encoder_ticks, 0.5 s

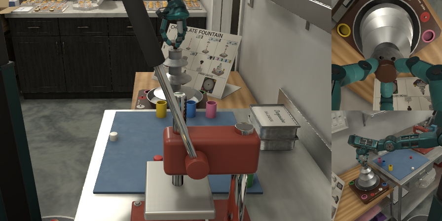R joints -62 73 27 -40 -111 -79, 404 478 1084, 0 0 -100, -65 76 0, 25, tips 0 -22 153, 18 11 152, -17 10 152. Torso joints 739. Base. Camera 916 -831 1458, -35 83 -43, 92 39 0
1338,2877,2353,1593,780,1144,25,0,-22,153,18,11,152,-17,10,152,739,0,0,2048

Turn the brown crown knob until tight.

1336,2820,2483,1574,788,1014,32,0,-25,153,21,12,152,-21,12,152,739,0,0,2048
